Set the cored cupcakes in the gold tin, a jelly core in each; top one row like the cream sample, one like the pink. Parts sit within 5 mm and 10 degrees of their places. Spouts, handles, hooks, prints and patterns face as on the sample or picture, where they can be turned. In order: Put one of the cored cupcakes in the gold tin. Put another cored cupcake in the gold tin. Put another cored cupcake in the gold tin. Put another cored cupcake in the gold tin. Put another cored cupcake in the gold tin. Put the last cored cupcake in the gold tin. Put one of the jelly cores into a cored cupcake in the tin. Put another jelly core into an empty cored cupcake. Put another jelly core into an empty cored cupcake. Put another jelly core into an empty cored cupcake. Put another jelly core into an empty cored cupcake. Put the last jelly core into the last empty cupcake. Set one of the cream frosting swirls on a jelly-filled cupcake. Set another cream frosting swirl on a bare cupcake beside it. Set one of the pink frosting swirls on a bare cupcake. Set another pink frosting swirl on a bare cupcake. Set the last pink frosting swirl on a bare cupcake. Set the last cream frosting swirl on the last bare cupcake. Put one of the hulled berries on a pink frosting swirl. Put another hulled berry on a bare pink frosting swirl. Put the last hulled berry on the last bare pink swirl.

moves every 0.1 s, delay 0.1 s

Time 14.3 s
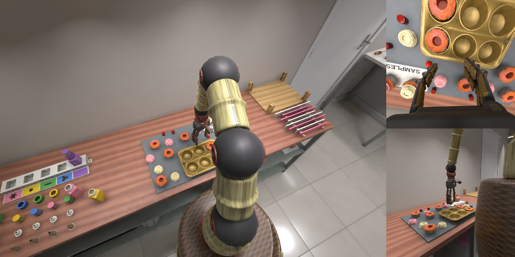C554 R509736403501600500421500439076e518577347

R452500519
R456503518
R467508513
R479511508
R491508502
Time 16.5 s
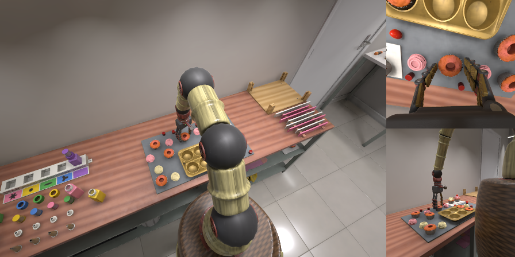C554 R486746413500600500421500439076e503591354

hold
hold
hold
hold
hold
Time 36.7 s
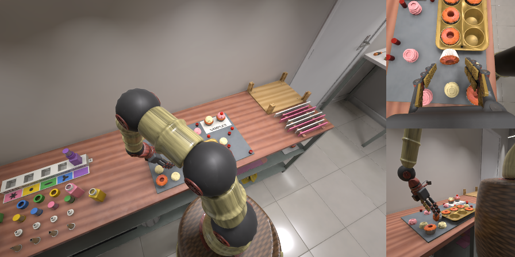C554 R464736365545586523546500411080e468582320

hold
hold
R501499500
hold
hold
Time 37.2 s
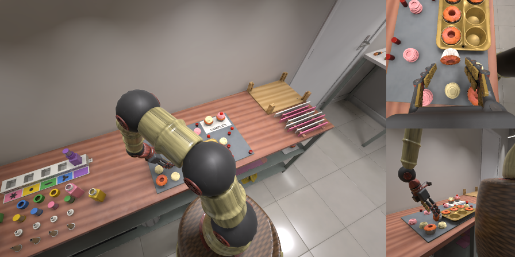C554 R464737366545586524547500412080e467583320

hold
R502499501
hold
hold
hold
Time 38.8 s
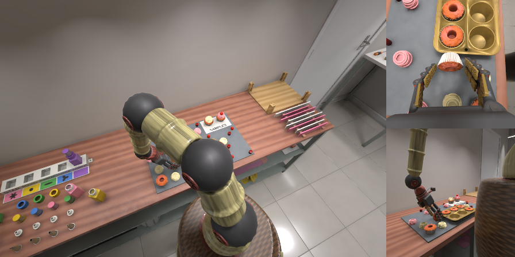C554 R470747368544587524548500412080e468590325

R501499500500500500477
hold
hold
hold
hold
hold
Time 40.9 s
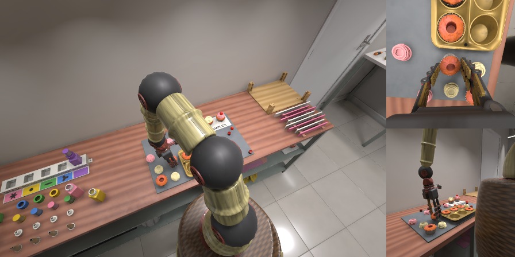C554 R468743367513599507548500412057e480577332

R499497499495500508500
R499498499498500505500
hold
hold
hold
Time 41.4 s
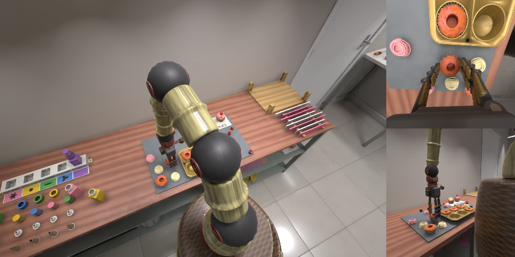C554 R467743366500600500548501412057e485574337

hold
hold
hold
hold
R501498498
hold
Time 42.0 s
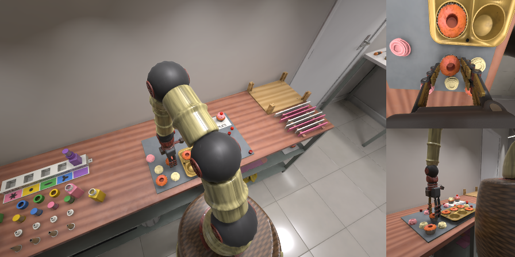C554 R467743366500600500548500412057e485574337

hold
hold
hold
R501499500500500500519
hold
hold
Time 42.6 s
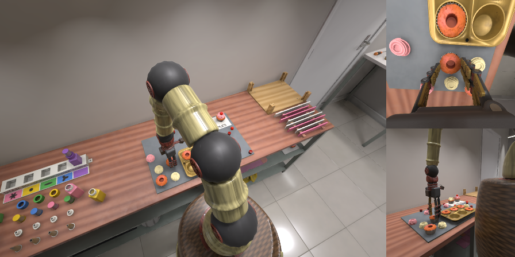C554 R467743366500600500548500412057e485574337

hold
hold
hold
hold
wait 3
R502502499
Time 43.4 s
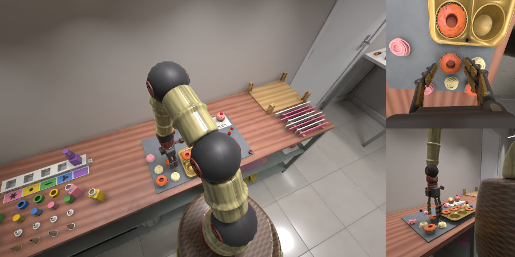C554 R467743366500600500548500412076e485574337

R503506500
R503508500
R501506500
R501504499500500500500
R501502499
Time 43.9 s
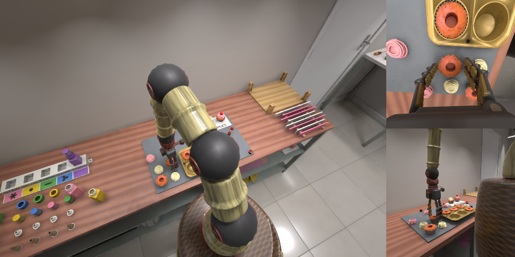C554 R467746366500600500548500412076e484577339

hold
hold
R501498500500500500481
hold
hold
hold
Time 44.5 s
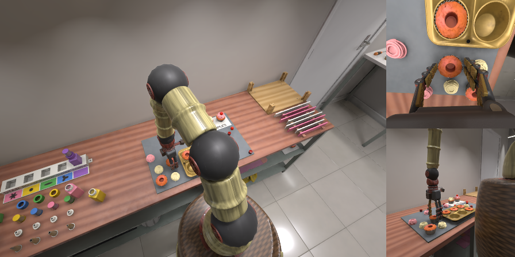C554 R467747366500600500548500412073e484578339

hold
hold
hold
hold
hold
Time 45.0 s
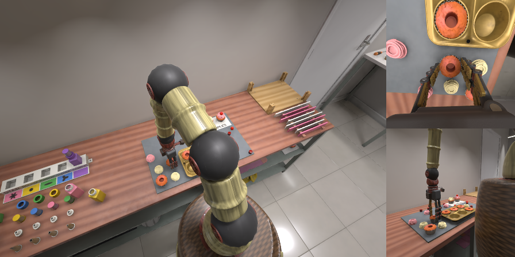C554 R467747366500600500548500412058e484578339

hold
R501497499
R501493499
R500488500
R501486500
R501487499
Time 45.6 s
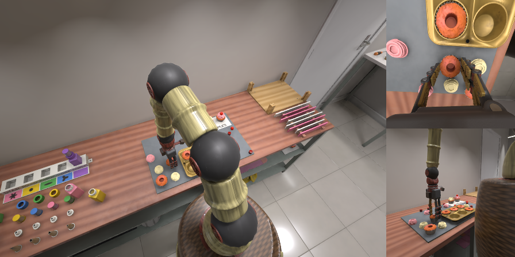C554 R467744366500600500548500412057e485576338

R501489499
hold
R501497500
hold
hold
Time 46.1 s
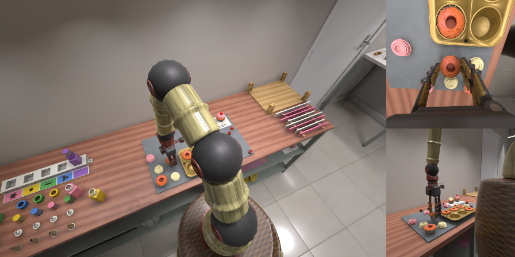C554 R467741366500600500548500412057e486573337

R502491499500501500500
R506485498500502500500
R518484495500506500500
R531488491500510500500
R542493489500515500500
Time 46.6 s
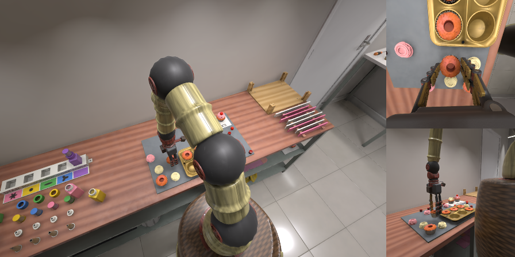C554 R471736365500600500544500410057e489569335

R549497488500518500500
R551499487500518500500
R547499488500516500500
R535502490499512500500
R522504493499508499500
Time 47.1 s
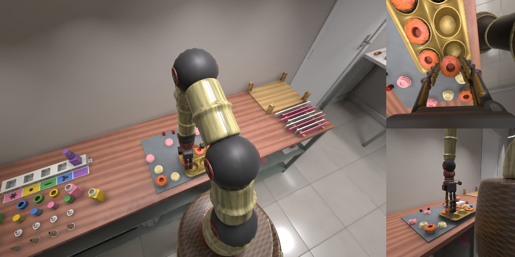C554 R494735359499600500516500401057e503565336

R510503497500504499500
hold
hold
hold
hold
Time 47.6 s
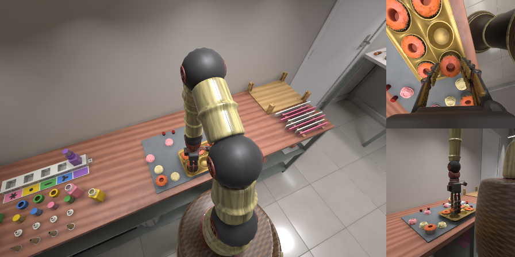C554 R500737358500600500508500400057e507565337

hold
R500505499
R500512499
R500514499
R500512499
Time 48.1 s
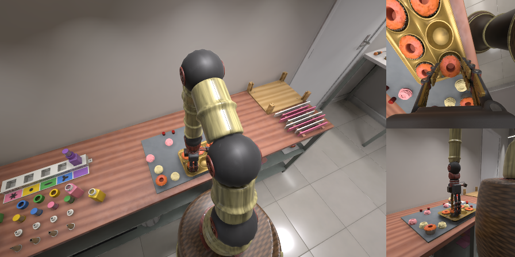C554 R500740358500600500508500400057e506568340

R500509498
R500505499500500500519
R500501499
hold
hold
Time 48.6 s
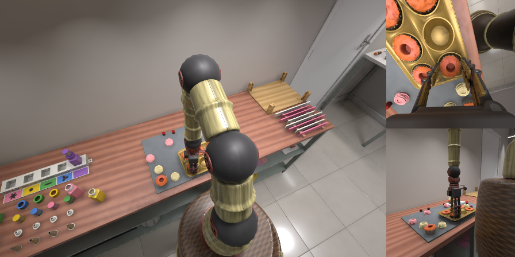C554 R500745358500600499508499400058e505572342

hold
hold
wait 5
R500499498
hold
hold
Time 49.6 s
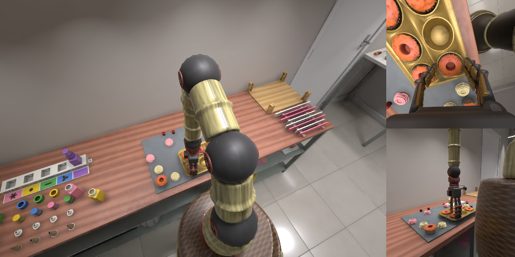C554 R500745358500600499508499400076e505572342

hold
R500493499
R497488497
R489485494501501500500
R479486489
R468490484500502500500
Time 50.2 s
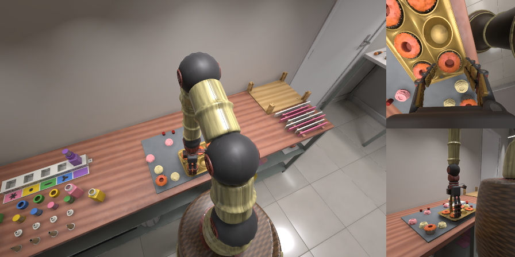C554 R497741357500600500508500400076e503569339

R460495481499503500500
R456498480500503500500
R455499480500503501500
R456499480500503501500
R457498479500503501500
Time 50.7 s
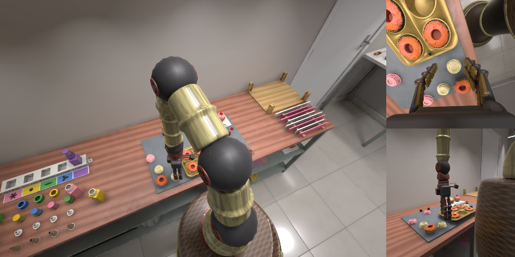C554 R477739347500600500503500400076e488567330

R459498480500502501500
R464499482499502501500
R474502487499502501500
R484504493
R493503497
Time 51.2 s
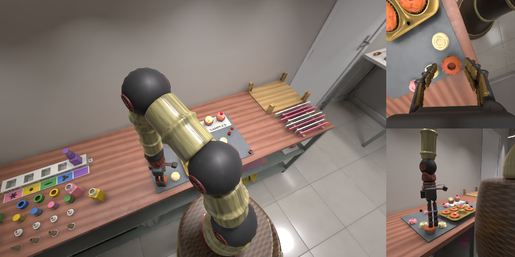C554 R457739338500600500498500400076e474568321

hold
hold
hold
R501498500500500500500
hold
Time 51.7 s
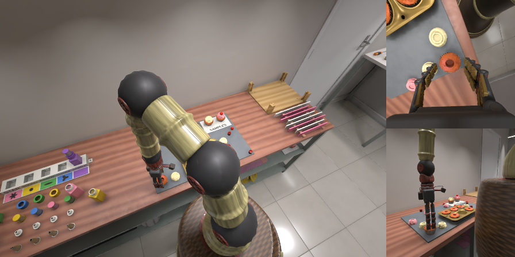C554 R455740337500600500498500400076e473569321

R501502500
R502508501
R503511501
R502511500
R502509499
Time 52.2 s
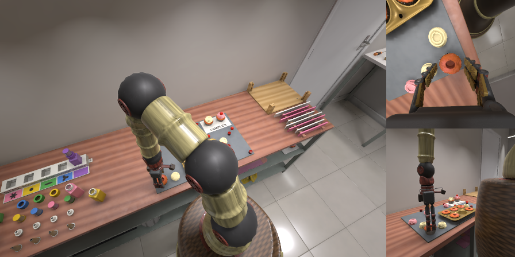C554 R455743338500600500498500400076e471572322

R501506499
R501502500
hold
hold
hold
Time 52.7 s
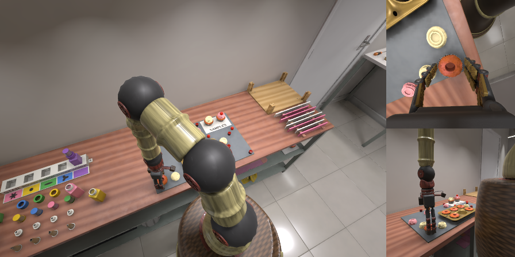C554 R455747338500600500498500400076e470575324

R501499500500500500481
hold
hold
hold
hold
hold
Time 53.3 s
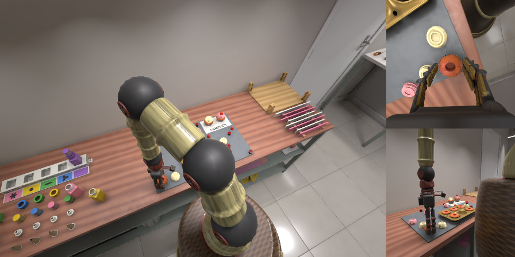C554 R455747338500600500498500400068e470575324

hold
hold
hold
hold
hold
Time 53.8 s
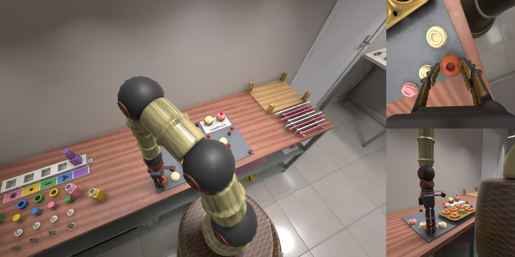C554 R455747338500600500498500400058e470575324

hold
R504492501
R507484502
R517472507
R529465512
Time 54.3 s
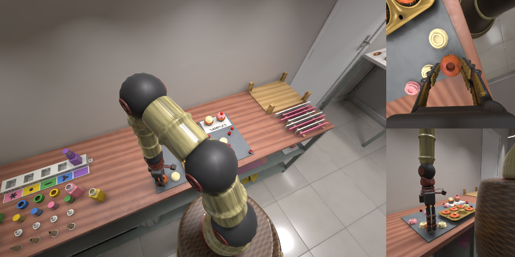C554 R457743338500600500498500400057e472572323

R539468517
R546476520
R550487522
R551495523
R551499522
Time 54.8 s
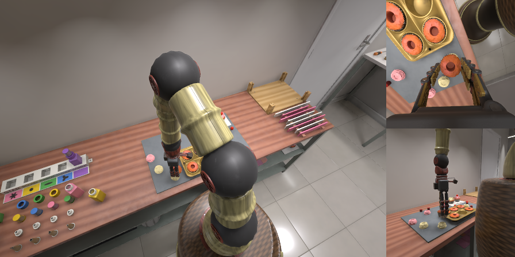C554 R479731348499600499498499400057e491560326

R552499522
R552499522
R552499522
R551504521
R547509520
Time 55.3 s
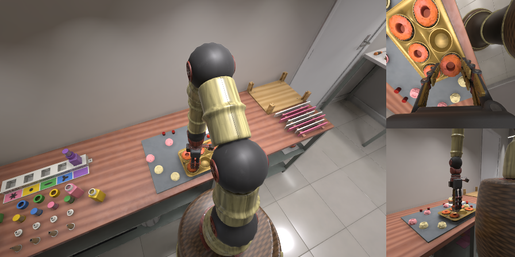C554 R506731360499600499498499400057e511561334

R535513514
R522513509
R510509503
hold
hold
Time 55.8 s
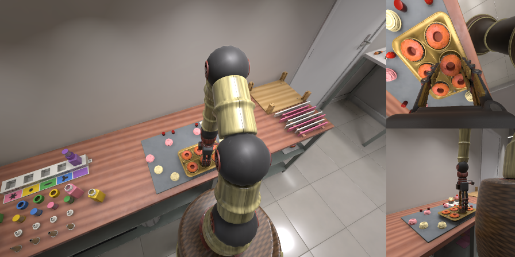C554 R518737366500600499498499400057e521566341

hold
hold
R500505499
R499511499
R499514498
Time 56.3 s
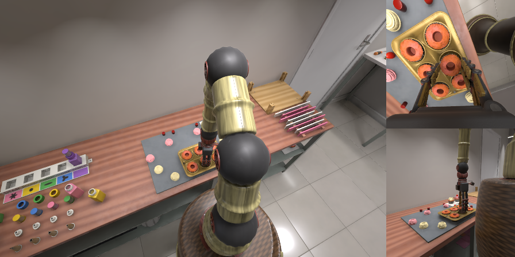C554 R519739366500600499498499400057e521567342

R500512498
R500508498
R500504498501500500519
R500501498
hold
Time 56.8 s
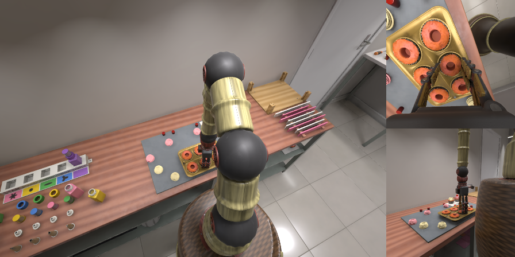C554 R519745366500600500498500400057e521573345

hold
hold
hold
hold
hold
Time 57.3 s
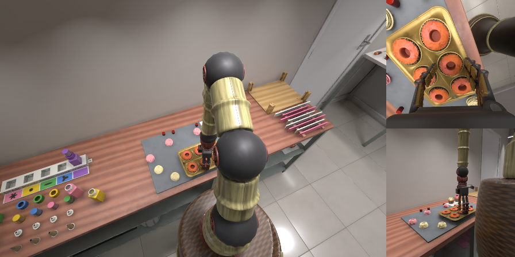C554 R519744366500600500498500400076e521573346

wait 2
R500492499
R501485499500501500460
R504482502500502500460
R509484505500504500460
R521490515500509500500
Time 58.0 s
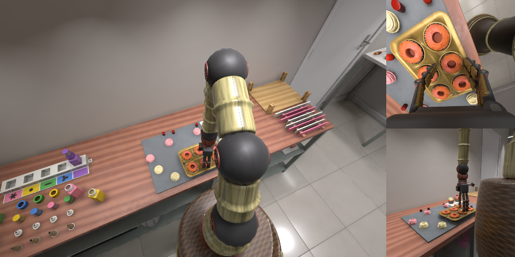C554 R520739367500600500496500400076e522569343

R532496524500514500460
R540498530500517500463
R543499531500519500500
R544499532500519500500
R543499531500519499500
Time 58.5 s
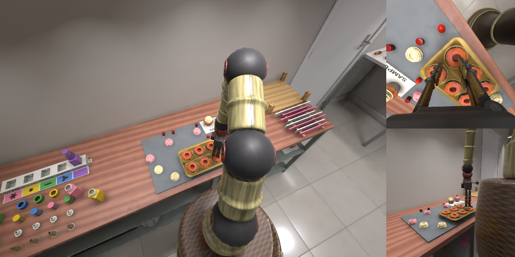C554 R538738381499600500468499405039e534570345

R541500530500519499500
R538503528501517499500
R529508521501513499500
R519510513501509499500
R508507505
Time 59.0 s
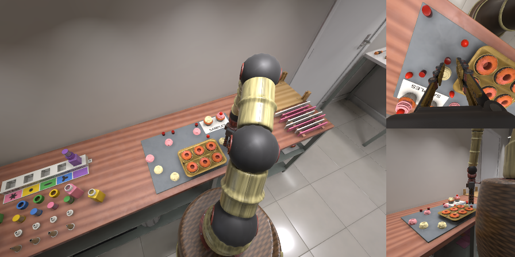C554 R557741396499600499441499419032e547577350

hold
hold
hold
R500498498500500500500
hold
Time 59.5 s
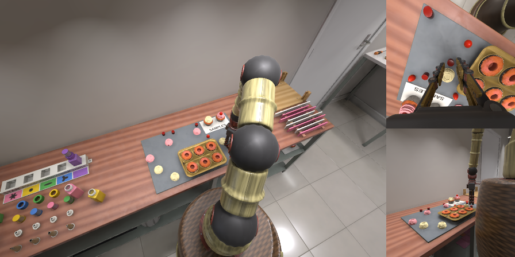C554 R559742397500600500440500420032e548579351

R500502499
R499507499
R499510499
R500510499
R500508498
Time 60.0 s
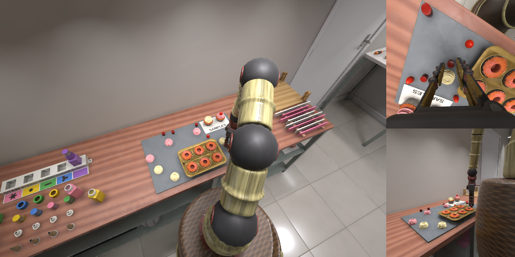C554 R559746397500600500440500420032e549581353

R500505498
R500502499
hold
hold
R500498499500500500488
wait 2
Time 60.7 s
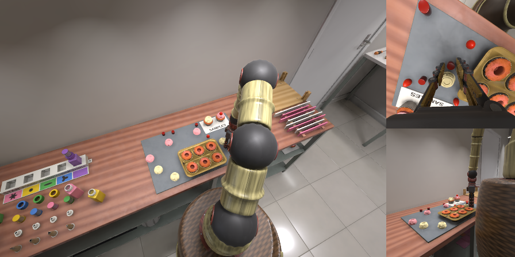C554 R559749397500600500440500420032e549584354

hold
hold
hold
hold
hold
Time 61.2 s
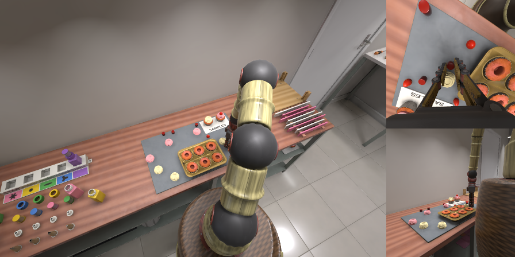C554 R559749397500600500440500420021e549584354

R499496498
R499493498
R500491499
R500491499
R500494499
hold
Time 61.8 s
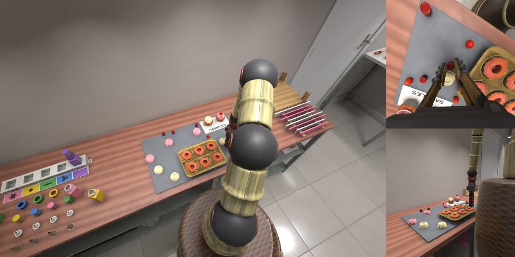C554 R559746397500600500440500420021e549582353

hold
R499492497500501500500
R496484495500502500500
R489475487500506500500
R481471477500510500500
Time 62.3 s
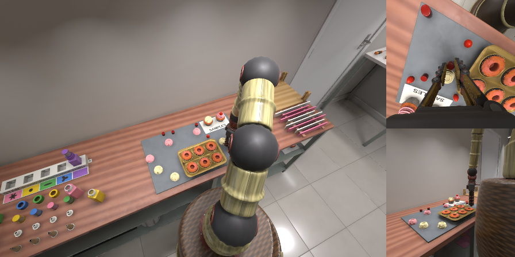C554 R558743396500600500438500421021e548579351

R474478469500514500500
R471488465500517500500
R470496464499518500500
R472498468499517500500
R478502475500513500500
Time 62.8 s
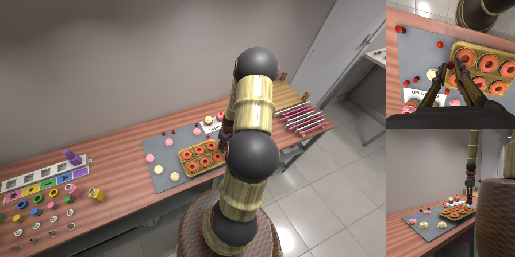C554 R545734381500600500420500440021e539568343

R486503483500508501500
R494502491
R499500497
R500499499500500500500
hold
